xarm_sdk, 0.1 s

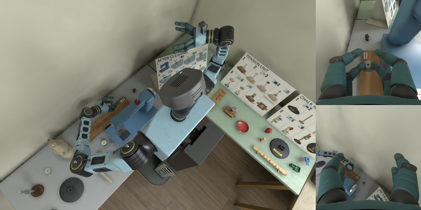R 303 -266 619, 78 56 -28, 61 -79 10, 112, tips 19 -66 131, 19 66 131, -19 66 131, -19 -66 131. L 450 58 132, 0 -85 -53, -100 0 0, 26, tips 19 21 131, 19 -21 131, -19 -14 133, -19 14 133. Base. Camera -2 308 1290, 18 -35 -92, -73 -68 12
right.set_servo_cartesian([303.4, -265.8, 619.0, 161.2, -72.8, 55.6])
right.set_gripper_position(850)
right.move_thumb(18.6, -65.9, 131.2)
right.move_index(18.6, 65.7, 131.2)
right.move_middle(-18.6, 65.7, 131.2)
right.move_ring(-18.6, -65.7, 131.2)
left.set_servo_cartesian([450.1, 58.3, 132.0, 179.6, -58.3, -89.6])
left.set_gripper_position(200)
left.move_thumb(18.6, 21.3, 130.8)
left.move_index(18.6, -21.1, 131.4)
left.move_middle(-18.6, -13.8, 132.5)
left.move_ring(-18.6, 14.0, 132.6)
base.move(0.0, 0.0, 0.0)

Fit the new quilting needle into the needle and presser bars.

right.set_servo_cartesian([303.4, -265.7, 619.1, 161.0, -72.7, 55.7])
left.set_servo_cartesian([456.8, 89.9, 139.4, 180.2, -57.6, -81.5])
left.set_gripper_position(196)
left.move_thumb(18.6, 21.5, 130.8)
left.move_index(18.6, -20.8, 131.3)
left.move_middle(-18.6, -0.2, 127.5)
left.move_ring(-18.6, 0.2, 127.4)
